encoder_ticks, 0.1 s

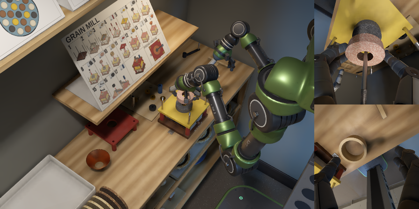R joints 16 3 117 40 -104 119, 477 -263 140, 0 1 -100, -50 -87 -1, 110, tips 0 -64 146, 12 63 147, -12 63 147. L joints -32 5 117 -26 -86 -118, 507 -12 170, 17 -30 -94, 87 50 0, 67, tips 0 40 145, 12 -44 146, -12 -44 146. Torso joints 680. Base. Camera -57 991 1427, 38 -53 -76, -81 -59 1
2232,2079,3374,2508,870,3405,110,0,-64,146,12,63,147,-12,63,147,1686,2108,3375,1748,1072,710,67,0,40,145,12,-44,146,-12,-44,146,680,0,0,2048

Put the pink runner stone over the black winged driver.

2232,2079,3373,2508,870,3404,110,0,-64,145,12,63,147,-12,63,146,1687,2100,3367,1747,1087,717,52,0,15,139,12,-22,143,-12,-21,143,680,0,0,2048
